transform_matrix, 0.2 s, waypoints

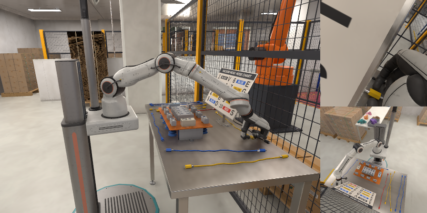R 782 -357 877, 4 17 -99, 98 -18 1, 8, tips 24 45 154, 25 87 156, 9 62 105, -14 57 94, -30 56 85. Base. Camera 0 -1152 1368, 28 92 -28, 96 -30 -1
matrix: 0.172 0.984 0.037 0.782 0.970 -0.176 0.168 -0.357 0.172 0.007 -0.985 0.877; gripper: 0.008; thumb: 0.024 0.045 0.154; index: 0.025 0.087 0.156; middle: 0.009 0.062 0.105; ring: -0.014 0.057 0.094; little: -0.030 0.056 0.085
base: 0.000 0.000 0.000

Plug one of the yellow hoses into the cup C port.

matrix: 0.172 0.985 0.034 0.781 0.970 -0.175 0.169 -0.357 0.172 0.004 -0.985 0.875; gripper: 0.005; thumb: 0.024 0.047 0.154; index: 0.025 0.083 0.156; middle: 0.009 0.061 0.105
